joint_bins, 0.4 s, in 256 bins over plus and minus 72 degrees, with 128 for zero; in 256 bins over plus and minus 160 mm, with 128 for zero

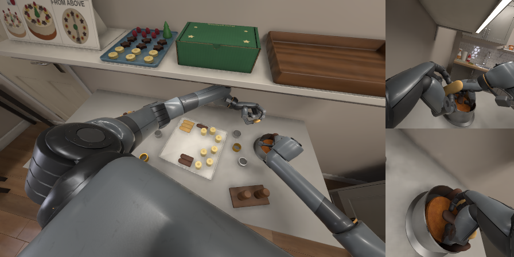R joints 27 45 -57 100 7 -68 66, 578 -192 32, 2 -18 -98, 100 -6 3, 18, tips 17 22 108, 26 71 109, 6 44 75, -13 40 67. L joints 45 27 -39 64 123 -54 -26, 601 -47 151, -42 -75 -51, -73 61 -30, 12, tips 17 -25 108, 26 -65 109, 6 -44 71, -13 -40 63. Torso joints 737. Base. Head 30 56. Camera 112 36 660, 48 28 -83, 50 -87 0

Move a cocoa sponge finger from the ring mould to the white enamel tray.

128 128 128 127 128 128 128 30 128 133 128 128 124 128 128 128 128 128 128 128 128 128 128 128 128 128 128 28 128 128 128 128 128 128 128 128 128 128 128 128 128 128 128 128 128 128
